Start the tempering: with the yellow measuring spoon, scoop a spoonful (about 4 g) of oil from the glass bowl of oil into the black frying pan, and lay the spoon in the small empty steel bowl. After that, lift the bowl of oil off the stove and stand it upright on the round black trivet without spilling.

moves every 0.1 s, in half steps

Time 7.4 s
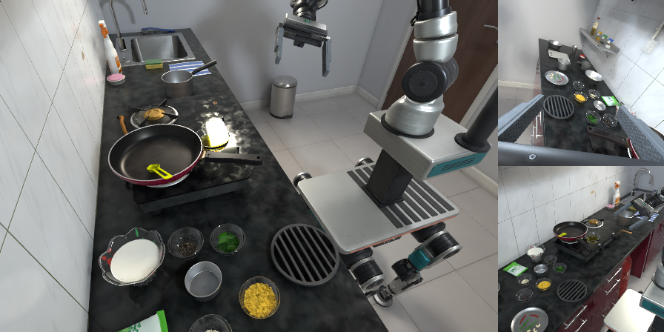C543 R538571431488536407403477504128e603493455

R500500500500500500497
R494502494504498507500
R484508487511492519493
R466516474522486541500
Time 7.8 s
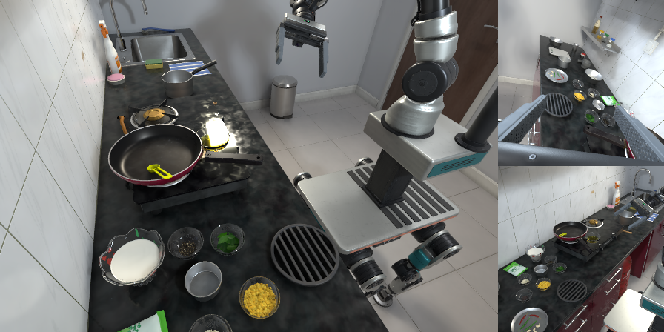C543 R536571430488538408404472501118e603492454

R450524461534478562493
R435530452545470578500
R425532444551462588493
R420534441556456592500
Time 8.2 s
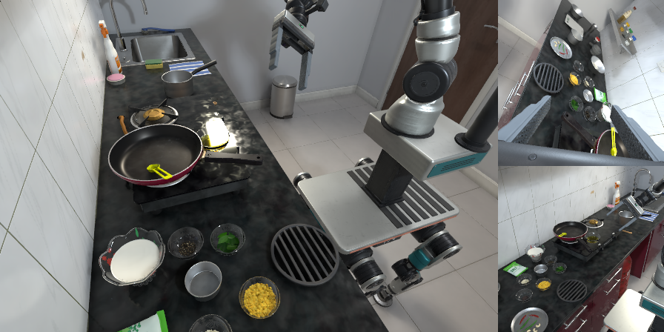C543 R526576422484553417426437475104e604491449

R417534440559452593492
R418534442561448589500
R416534443564444585493
R416534443566440578500
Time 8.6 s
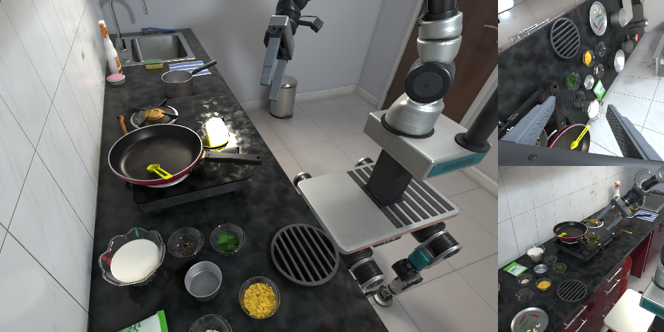C543 R513582413476569432476428435089e604490443

R416534443569436574493
R417532444570432569500
R417532444572428565492
R417530444573426559500
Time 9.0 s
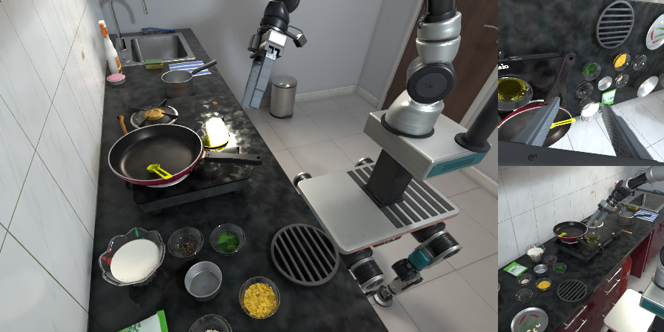C543 R499587403470582451530459414074e601490440

R416532443574422554493
R416530443574420547500
R416530443577418540493
R417530444578416535500
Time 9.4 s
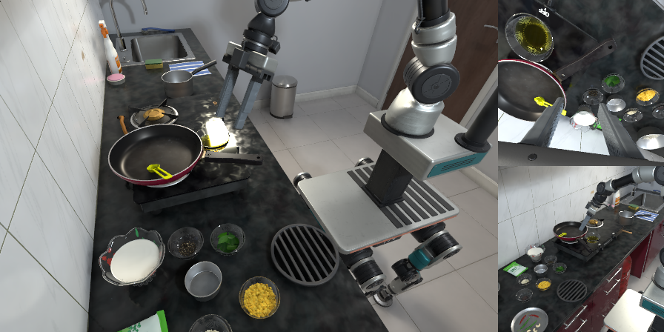C543 R486592394466590472572506431060e591494434

R417528444578414527492
R419528446579412522500
R420528448581412513493
R420528448582412508500
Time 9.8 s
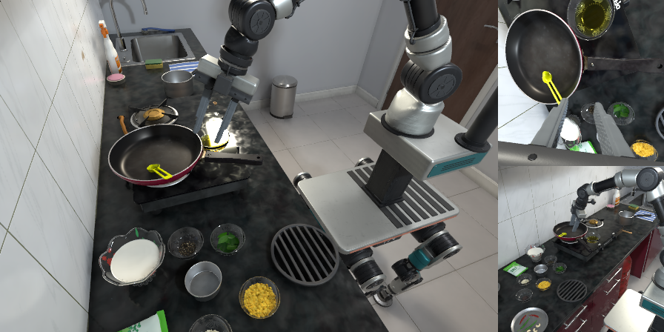C543 R473597385463593494592535484045e578501424

R420528448582414501494
R421526449579416496500
R426524453575422493500
R438520462562434492500
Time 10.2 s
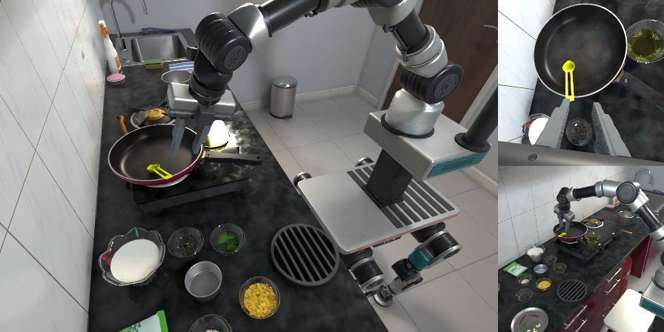C543 R461601376463591517587527542039e563517409

R454516471549450494500
R471510481531468496500
R484504491516484499497
hold
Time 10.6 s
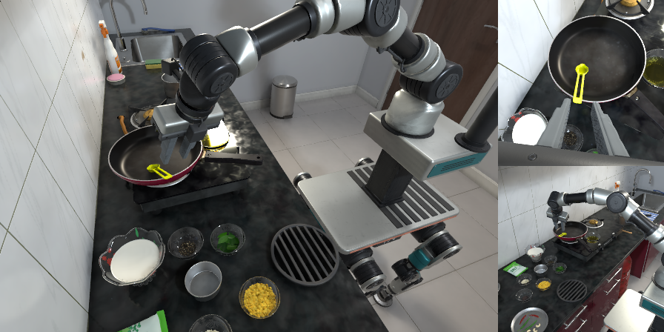C543 R456602373461588526578516561037e558528400

hold
R500500500
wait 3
R490514507
R478530514
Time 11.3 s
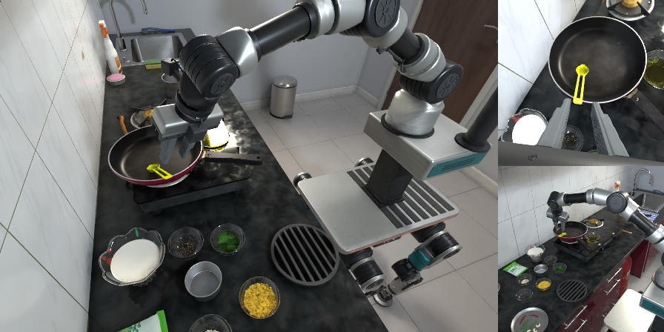C543 R455603373461588527578516561036e558528400

R465548523
R458558528501500497500
R455562530
R457562529
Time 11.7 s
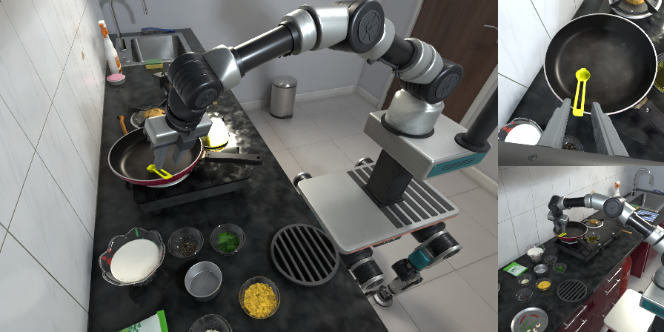C543 R449612378462589527578515561036e553536400

R460560527500502500500
R467554522
R473548518
R480540513500500500500
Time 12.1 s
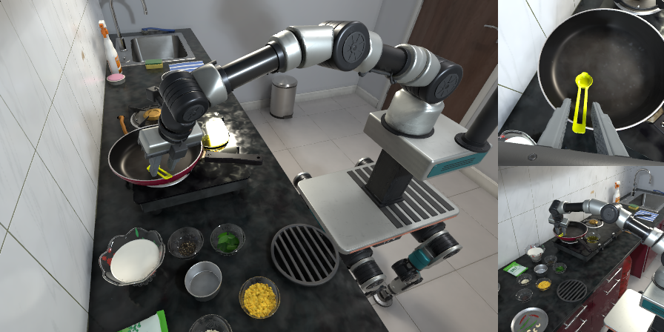C543 R443621381462589527579515560036e549546400

R488526508
hold
R498504501
hold
R500500500500500500482
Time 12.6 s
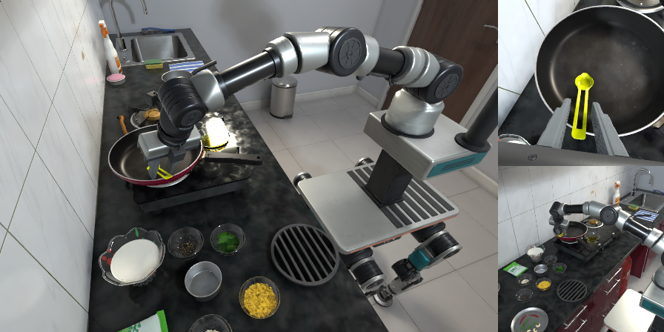C543 R442623382462589527578515560036e547549401

hold
hold
R500500500
hold
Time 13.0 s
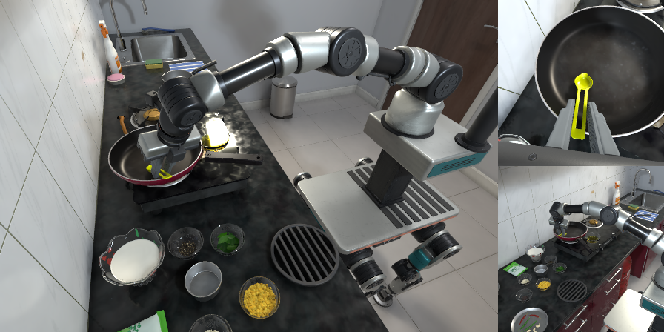C543 R442623382462589527578515560022e547549401

hold
hold
R507484507505498497500
R516466516510496493500
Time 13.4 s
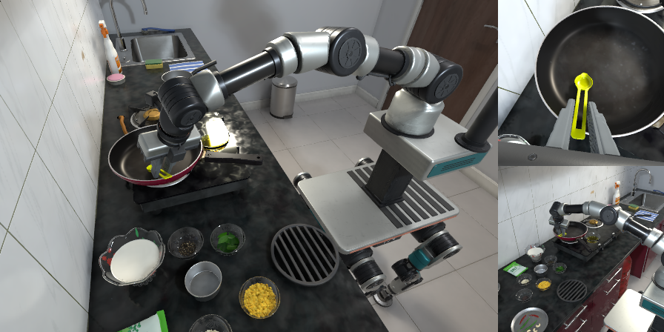C543 R442623382463589527578514560022e547549401

R529448529516492492500
R539440541518490491500
R554448556516488492500
R564456568511486495500
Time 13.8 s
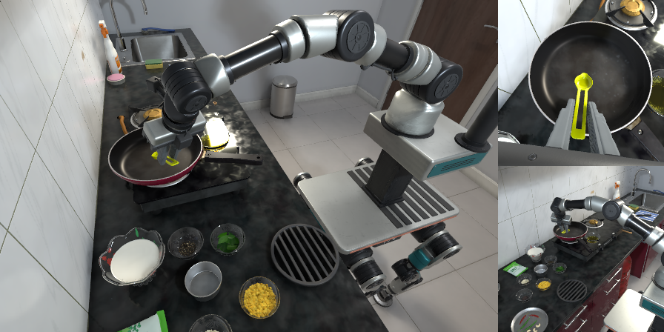C543 R448614388465587533575505565022e551539403

R575470577508484497500
R580480584503484498500e566376571
R582486584502484499500e568392570
R582492584501484497500
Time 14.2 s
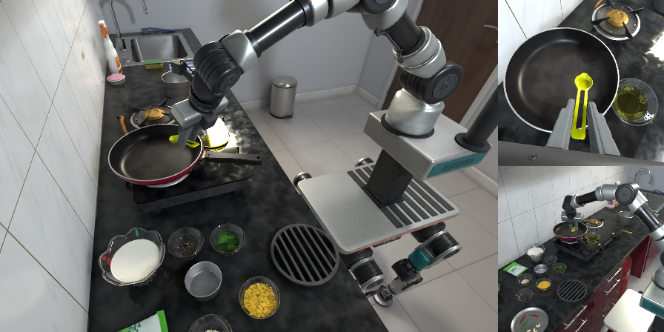C543 R460610401462586533569503572022e561518413

R580498581501484497500
R579506579501484497500
R574518578499486498500
R570524573499488498500
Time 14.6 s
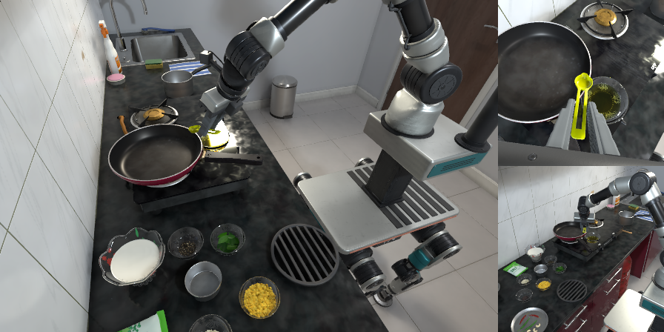C543 R472611414460587529562502578022e572506422

R558526562499490498500
R545522547499492498500
R528514527
R513508513499498498500
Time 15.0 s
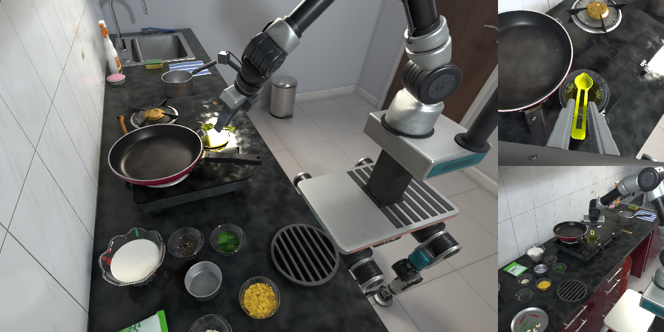C543 R481614423459587527558503581022e578501426

hold
hold
hold
hold
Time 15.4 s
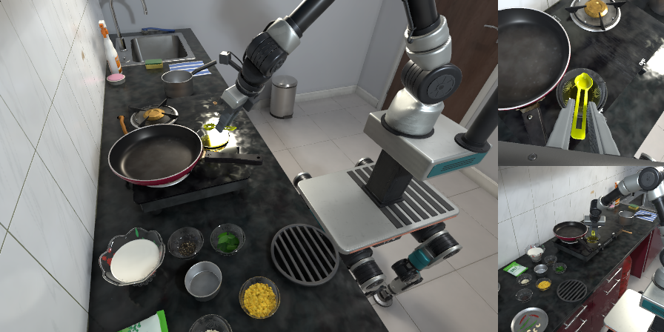C543 R481615423459587526558503582022e578501427

hold
R497518502496500493500
R493538504494500487500
R490554507492500484500
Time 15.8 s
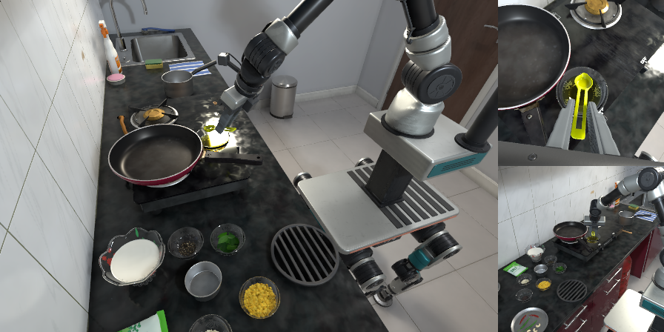C543 R481617423461589525558502582022e576502428

R490556507490498485500
R493550504492498488500
R495542503493498493500
R498528501497500495500
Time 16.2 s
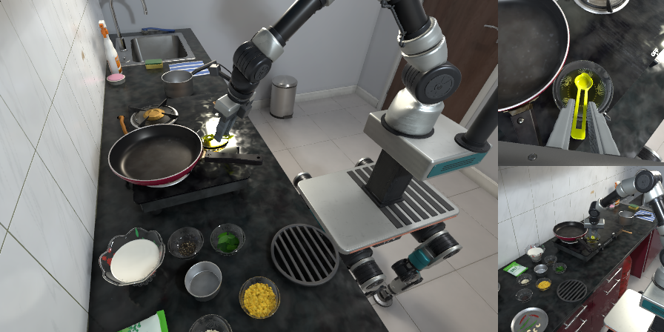C543 R479625424468592521557501582022e570507431

hold
R500504500
hold
hold
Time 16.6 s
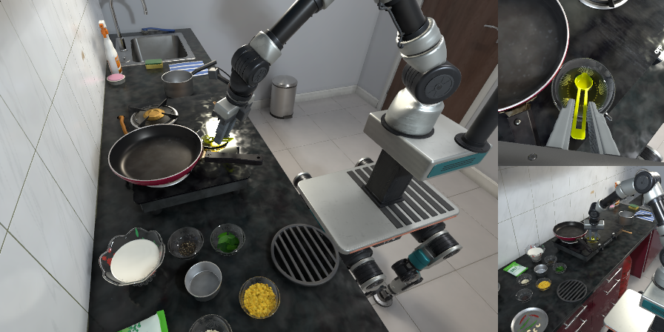C543 R479627424469593520558501582022e568508431

hold
hold
hold
R498502501507500510500
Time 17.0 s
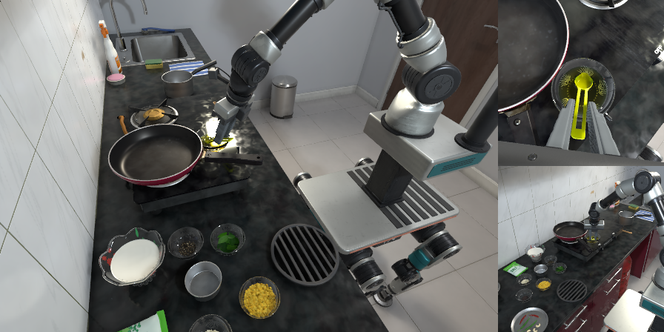C543 R479627424469593520558501582022e568508431

R494500502513500520500
R496494501521500532500
R497482499524500537500
R499462496524500537500
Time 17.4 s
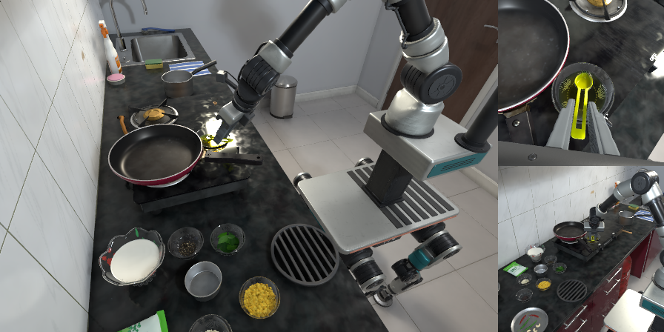C543 R479627425457586528557502582022e572506422

R497444488521500532500
R486438478518504527500
R473440470513506520500
R457458457509510513500
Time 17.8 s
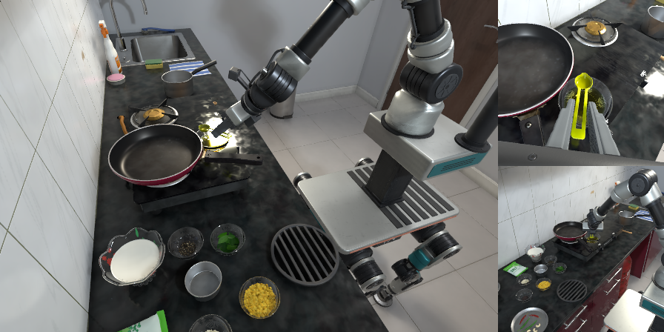C543 R477618422444574537558503581022e577504412

R443474447503512508500
R436490439499514503500
R432496434496514501500
R434498436494514499500
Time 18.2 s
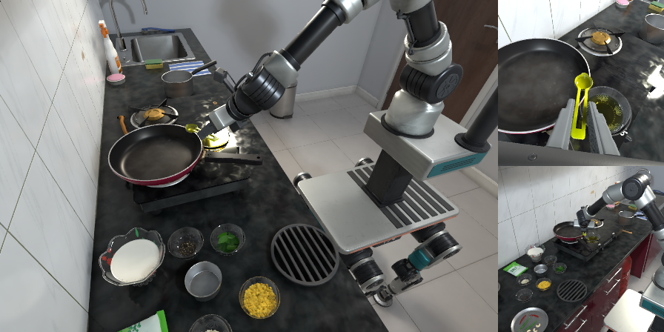C543 R467614413445572542564503577022e572510407

R435498438492514498500
R439498447482512498500
R448498458466510496500
R463498477453506495500
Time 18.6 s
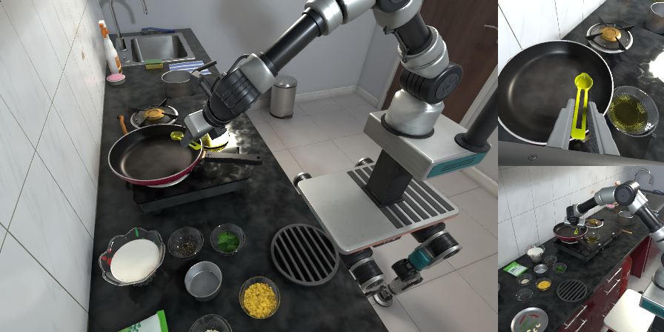C543 R457614403450577540570509571022e564518406

R476498492445504493500
R484496498441500494500
R488494503438500493500
R490492507438500493500
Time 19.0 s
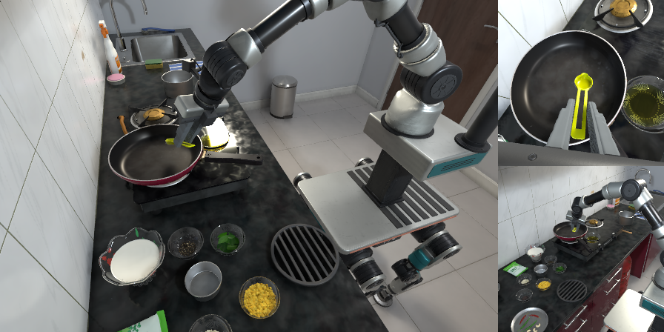C543 R454614402453587515572527564022e562516420

R492492510437500492500
R494492516435500493500
R494492521432498492500
R495490525431498493500
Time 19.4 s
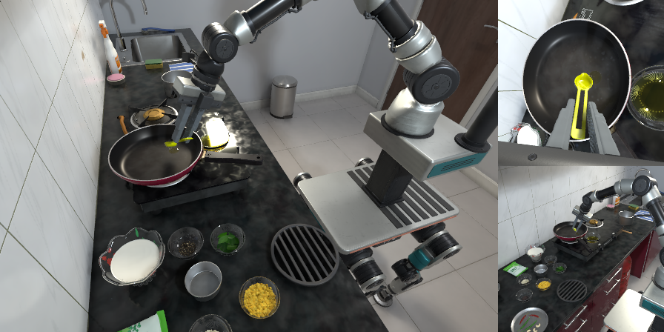C543 R453613404457590488573542553022e561517441

R496490527431500493500
R497488528431500493500
R497486528433500494500
R498486526443500494500
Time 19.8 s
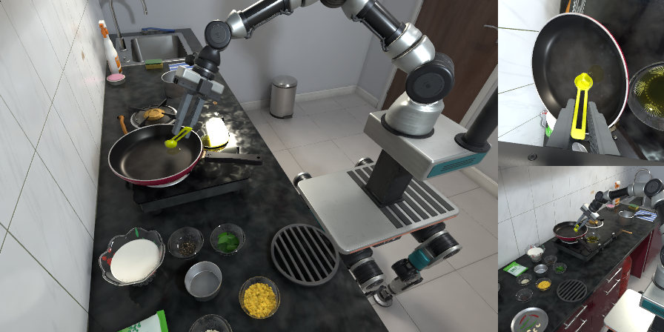C543 R452611409461579452576557532022e560528465

R497488521456500495500
R501492512472500497500
R499496506
hold
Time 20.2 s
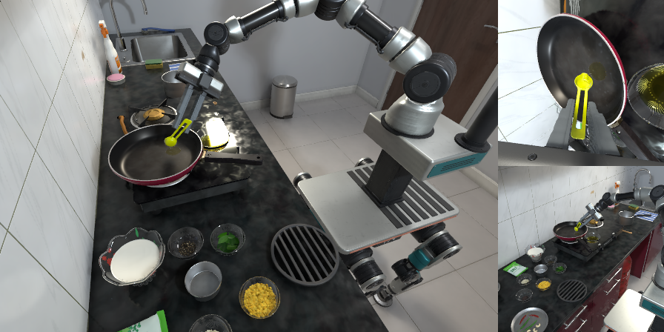C543 R452610412463568437577560520022e561537476

hold
hold
hold
hold
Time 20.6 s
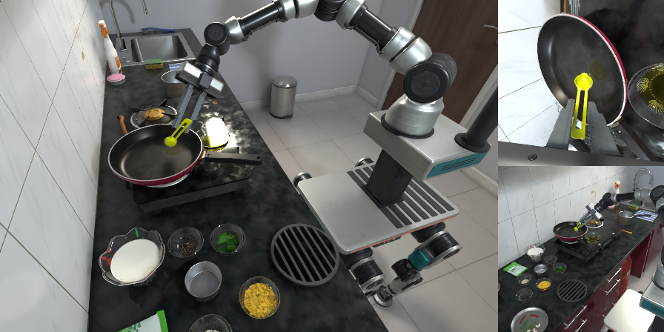C543 R452610412463568437577561520022e561537476

hold
hold
hold
hold
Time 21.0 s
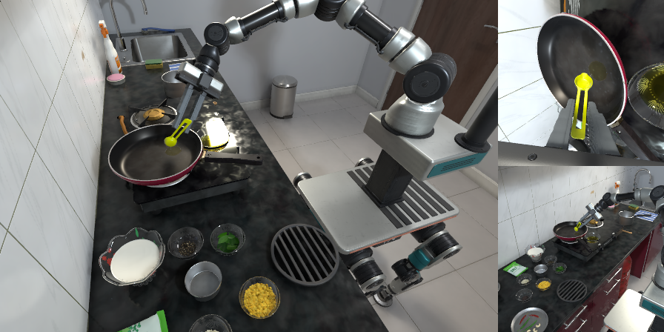C543 R452610412463568437577560520022e561537476

hold
hold
hold
hold
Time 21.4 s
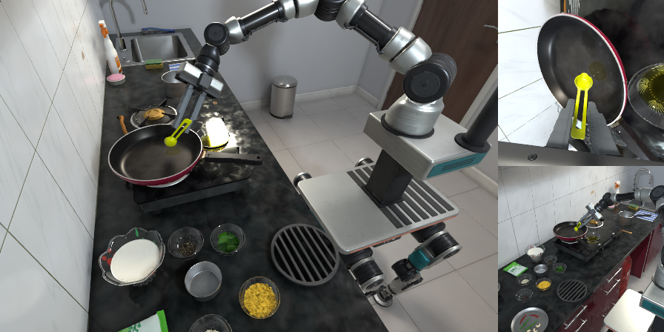C543 R452610412463568437577560520022e561537476

hold
hold
hold
R505492489509490503500
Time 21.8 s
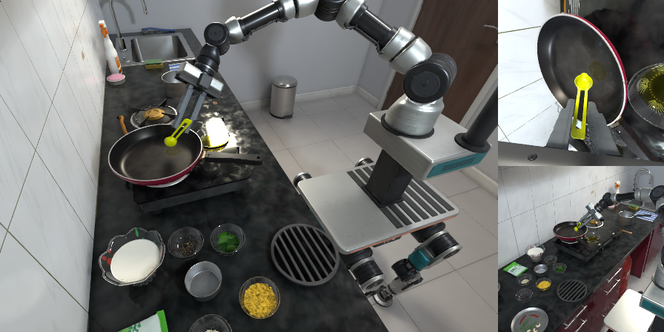C543 R452610412463568437577560520022e561537476

R512482478518480509500
R521472460532466515500
R529468447541458518500
R535472429547452519500
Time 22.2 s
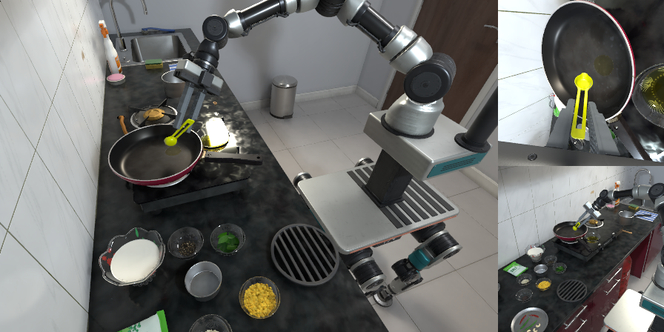C543 R454607408466573441570562535022e560532470

R540478416547450519500
R546490400548450521500
R553502388548450521500
R555512377548452521500
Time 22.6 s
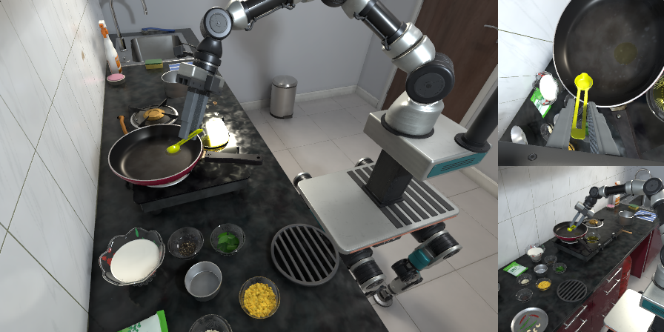C543 R462604391472585455545553571022e560523457

R555520373547452519500
R552532372544456519500
R551544375540458517500
R549558379534464516500
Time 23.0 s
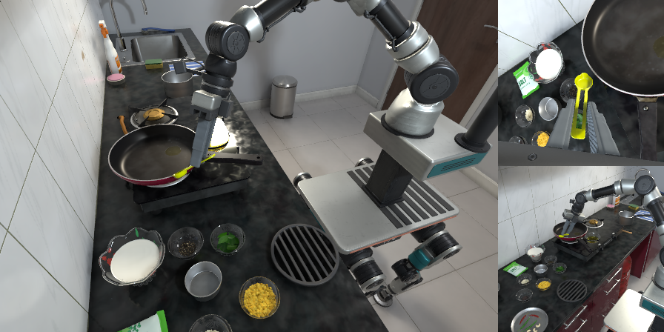C543 R470609371473591470519536591022e559518439

R546568385532468515500
R544576389528470513500
R544580389525472512500
R543580392525474512500
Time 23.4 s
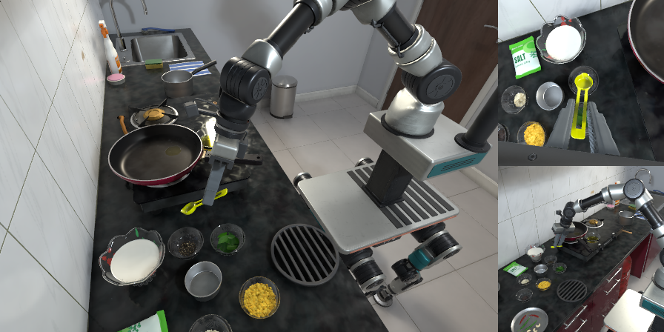C543 R478620352470593480500521598022e558520422

R542580393525474512500
R540578394524476511500
R537574401521478510500
R531560420516482509500
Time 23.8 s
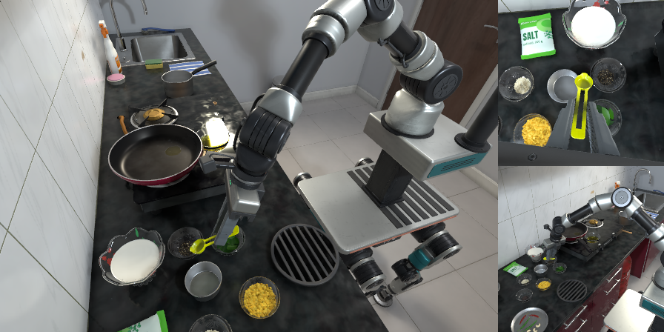C543 R485633335467594489485507599022e557527404

R523544441513486508500
R512524468
R506510484504496502500
hold
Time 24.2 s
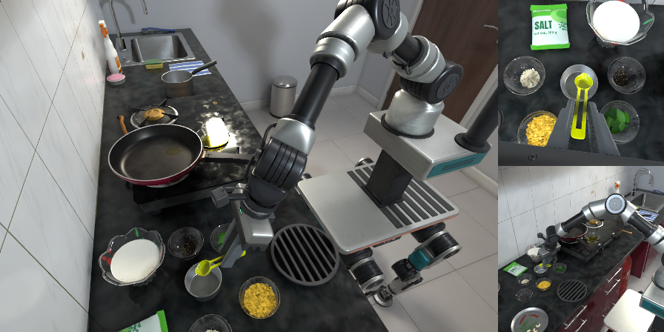C543 R487639327464593492479501598022e558531396

hold
hold
hold
R495514496499500496500
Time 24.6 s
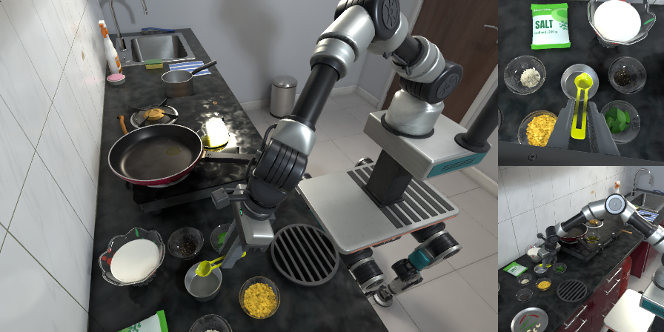C543 R488639327464593492479500598022e558531396

R489526491500498493500
R482540488501498490500
R482544488502500489500
R488542489
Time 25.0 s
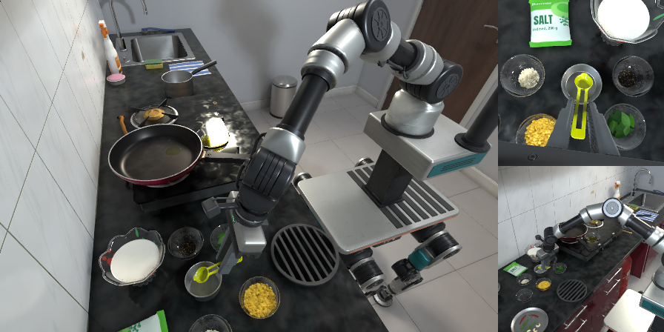C543 R485644326469595492479501598022e554538395

R492540491501500494500
R497534495
R497528499
R500518500
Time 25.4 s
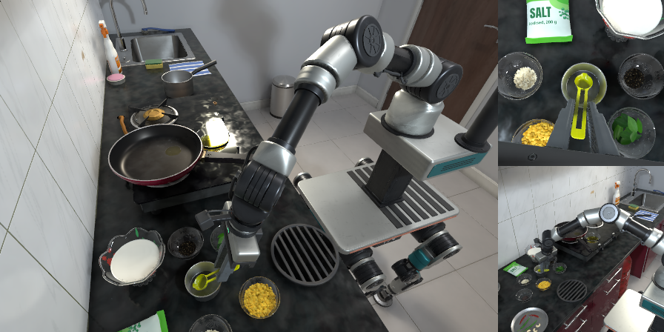C543 R484649325471596493479501598022e553544393

R500510500500500500520
hold
hold
hold
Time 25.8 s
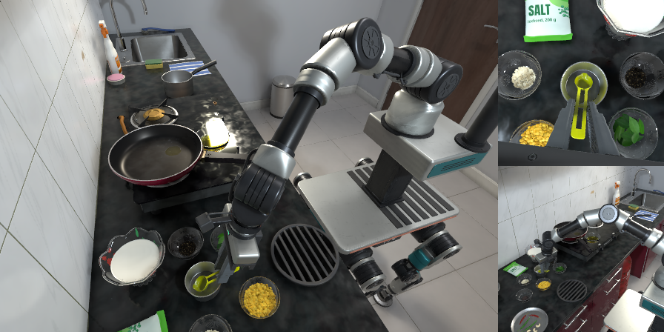C543 R484651325472596493479501598022e552545393

hold
hold
hold
hold
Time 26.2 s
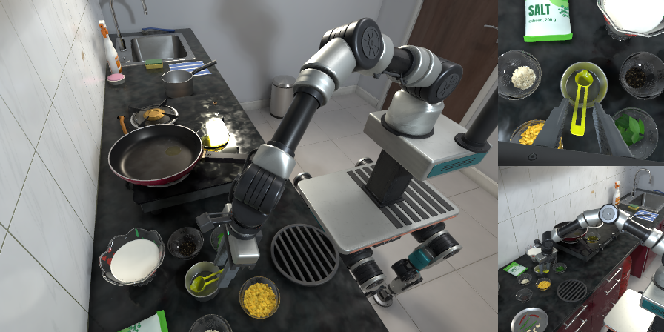C543 R484651325472596493479501598042e552545393

hold
hold
hold
R506478501500500500503
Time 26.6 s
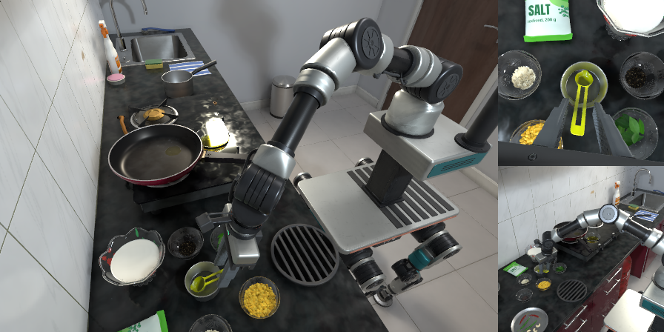C543 R484651325472596493479501598042e552545393

R511454505500500500514
R516420513e513442527
R518398527501502502530e519426540
R512382550499504503500
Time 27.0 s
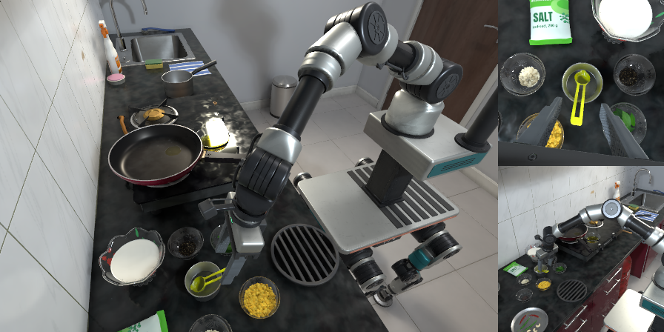C543 R486641326471595493479501598077e554537396

R505376576501506504540
R495378602501508504540
R490388619501508504521
R487406636500508507500
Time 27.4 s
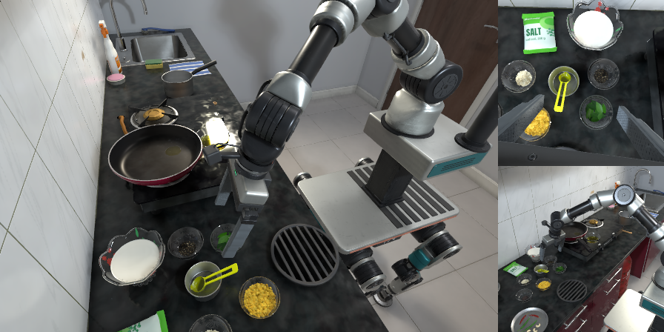C543 R486621340468594494482501598128e560521408

R486428649500508507500
R485454659500510507500
R484476664502510506500
R485490669501510504500
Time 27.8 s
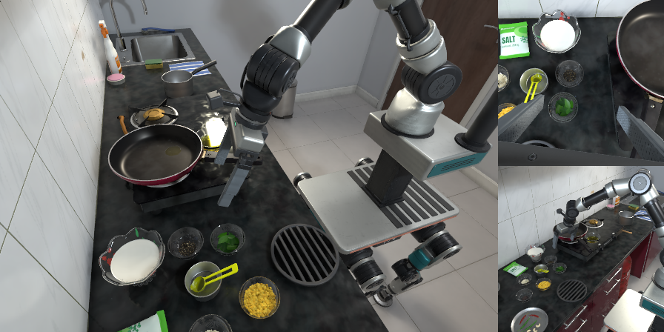C543 R484612365463593495487500599128e568509423

R485496669501508504500
R485498669500508507500
R485500669500508507500
R484502667500508507500
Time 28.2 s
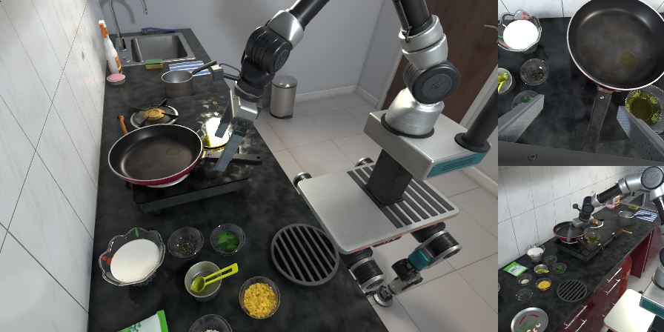C543 R481611393460591496492500600128e575503436

R484506664501510504500
R486516656501508504500
R489526642501508504500
R490530615501506504500
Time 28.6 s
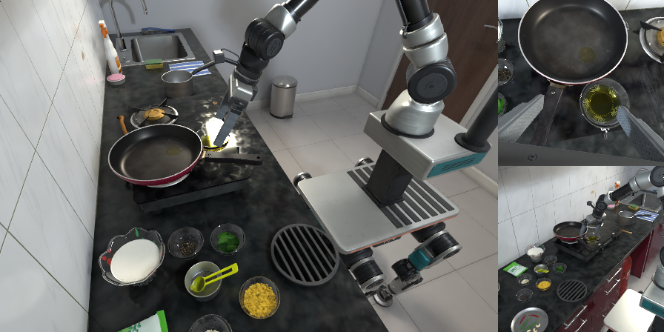C543 R479612415457590498496500600128e579502446

R493528584501504504500
R495518547
hold
hold
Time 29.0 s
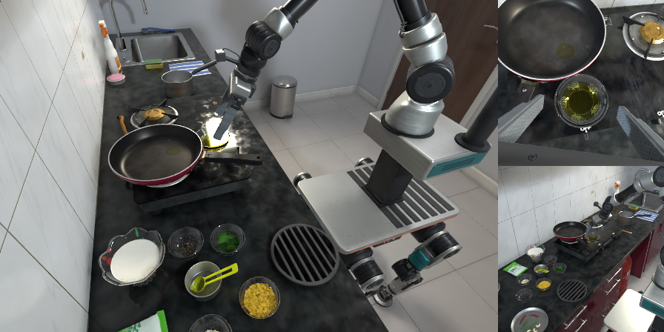C543 R477617429455589499498500600128e579503450

hold
hold
R494514502500494500500
R487528502500488500500
